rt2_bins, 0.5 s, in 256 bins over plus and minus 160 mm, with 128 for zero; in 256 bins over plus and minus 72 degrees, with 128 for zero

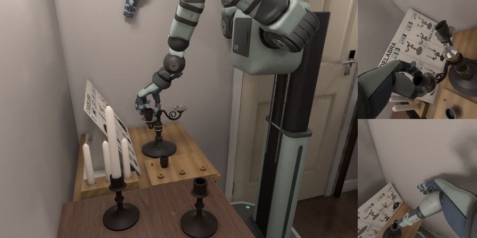R 517 -205 539, 32 33 -89, 20 -94 -28, 81, tips 13 -10 103, 18 89 104, 3 90 105, -11 90 102. L 471 42 201, 0 0 -100, -93 37 0, 31, tips 13 -19 104, 20 -62 105, 5 -63 105, -9 -34 53. Base. Camera 515 884 515, -16 -91 -38, -98 18 -1

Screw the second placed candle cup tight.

0 128 127 128 128 128 128 0 128 128 128 128 128 128 128 128 128 128 128 128 128 127 128 129 128 136 217 129 122 127 127 131 127 128 131 127 128 128 126 128 128 128
